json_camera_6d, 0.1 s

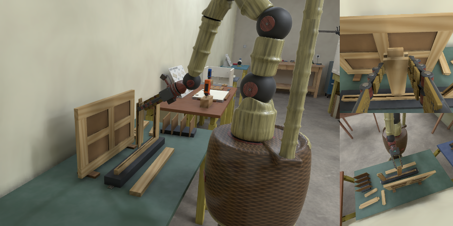R -128 -32 1287, -82 41 40, 33 -24 91, 49. Base. Camera 627, 4 -96 -28
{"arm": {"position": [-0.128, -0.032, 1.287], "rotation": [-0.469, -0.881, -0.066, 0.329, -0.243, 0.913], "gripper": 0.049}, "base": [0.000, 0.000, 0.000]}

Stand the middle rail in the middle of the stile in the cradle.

{"arm": {"position": [-0.126, -0.033, 1.286], "rotation": [-0.468, -0.881, -0.065, 0.332, -0.243, 0.911], "gripper": 0.040}, "base": [0.000, 0.000, 0.000]}
